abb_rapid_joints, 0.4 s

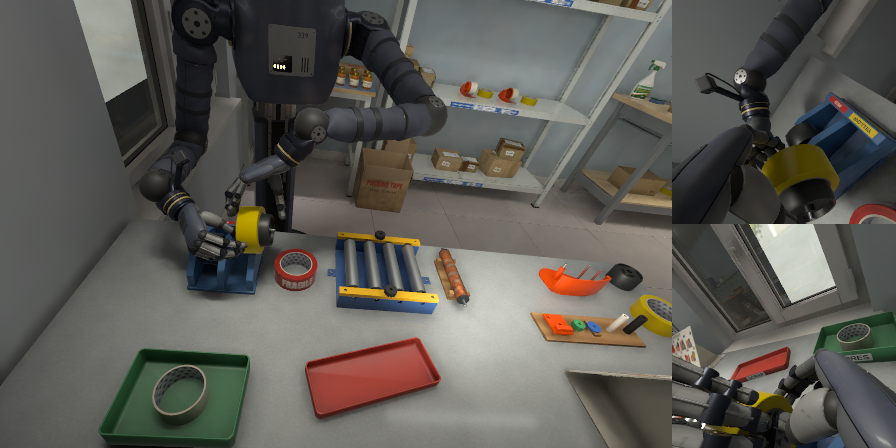R joints -5 9 12 105 69 -56 13, 504 -174 148, 19 90 -39, 98 -20 1, 10, tips 16 33 124, 20 59 126, 4 58 126, -13 52 121, -28 54 109. L joints 70 14 -87 97 71 -50 -33, 451 -129 187, 33 -9 -94, 32 95 3, 91, tips 15 6 125, 21 -100 125, 4 -100 125, -12 -100 122, -27 -96 106. Torso joints 715. Base. Camera 1033 -193 628, -72 32 -62, 30 94 14
T_ROB_R: MoveAbsJ [-5.1,9.1,11.9,104.5,69.2,-55.8,12.8], vmax, fine, tool0;
T_ROB_R: g_MoveTo 9.7;
T_ROB_R: Set_thumb [15.9,33.4,124.3];
T_ROB_R: Set_index [20.5,58.6,125.6];
T_ROB_R: Set_middle [3.9,57.5,125.5];
T_ROB_R: Set_ring [-12.8,51.6,121.4];
T_ROB_R: Set_little [-28.0,53.9,109.2];
T_ROB_L: MoveAbsJ [69.8,14.3,-87.4,97.4,71.2,-50.1,-33.2], vmax, fine, tool0;
T_ROB_L: g_MoveTo 90.7;
T_ROB_L: Set_thumb [14.9,6.1,124.6];
T_ROB_L: Set_index [20.9,-99.6,125.3];
T_ROB_L: Set_middle [3.7,-99.5,125.4];
T_ROB_L: Set_ring [-12.4,-100.2,122.0];
T_ROB_L: Set_little [-27.2,-96.3,106.4];
Set_torso [715.0];
Set_base [0.0,0.0,0.0];

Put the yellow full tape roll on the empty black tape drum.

T_ROB_R: MoveAbsJ [-5.0,12.0,9.2,105.6,67.2,-54.6,15.7], vmax, fine, tool0;
T_ROB_R: g_MoveTo 0.0;
T_ROB_R: Set_thumb [15.9,32.2,124.4];
T_ROB_R: Set_index [20.6,59.6,125.7];
T_ROB_R: Set_middle [3.7,58.4,125.4];
T_ROB_R: Set_ring [-12.8,52.3,121.6];
T_ROB_R: Set_little [-28.0,54.9,109.2];
T_ROB_L: MoveAbsJ [69.2,14.5,-87.0,97.3,71.5,-49.1,-33.8], vmax, fine, tool0;
T_ROB_L: g_MoveTo 67.5;
T_ROB_L: Set_thumb [14.9,-4.9,124.6];
T_ROB_L: Set_index [20.8,-86.3,125.4];
T_ROB_L: Set_middle [3.7,-86.9,125.4];
T_ROB_L: Set_ring [-12.4,-89.2,122.0];
T_ROB_L: Set_little [-27.2,-83.1,108.9];
Set_base [0.2,0.0,0.0];
